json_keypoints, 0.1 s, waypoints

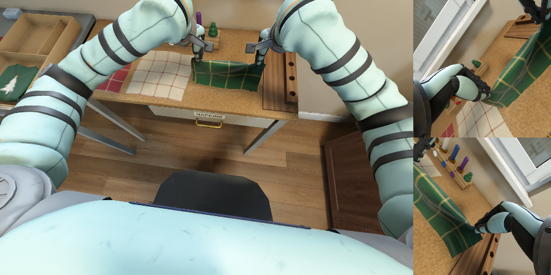R 544 -94 909, 1 0 -100, 100 9 1, 0, tips 12 35 106, 17 43 106, 2 42 106. L 544 90 909, 1 0 -100, -99 17 -1, 0, tips 12 -31 105, 18 -41 105, 3 -42 105. Base. Head 7 59. Camera 167 9 1259, 31 6 -95, 12 -99 -3
{"right": {"points": [543.1, -94.8, 1029.0, 534.1, -95.4, 908.9, 554.0, -93.5, 909.1], "thumb": [11.9, 34.9, 105.8], "index": [17.0, 43.4, 105.8], "middle": [2.3, 41.6, 106.0]}, "left": {"points": [542.6, 89.4, 1028.8, 533.9, 91.3, 908.7, 553.6, 87.8, 908.9], "thumb": [12.0, -30.5, 105.3], "index": [18.3, -40.9, 105.1], "middle": [3.0, -42.1, 104.9]}, "base": [0.0, 0.0, 0.000], "head": [0.127, 1.033]}

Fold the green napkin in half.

{"right": {"points": [518.1, -96.2, 1024.9, 508.7, -96.9, 904.9, 529.0, -95.1, 905.0], "thumb": [13.7, 50.1, 100.9], "index": [16.4, 32.8, 102.0], "middle": [3.4, 36.9, 103.8]}, "left": {"points": [518.7, 89.8, 1025.2, 509.5, 92.4, 905.2, 529.2, 88.8, 905.3], "thumb": [14.2, -45.1, 100.5], "index": [17.0, -33.7, 102.7], "middle": [3.3, -39.3, 103.3]}, "base": [-0.6, 0.5, 0.000]}
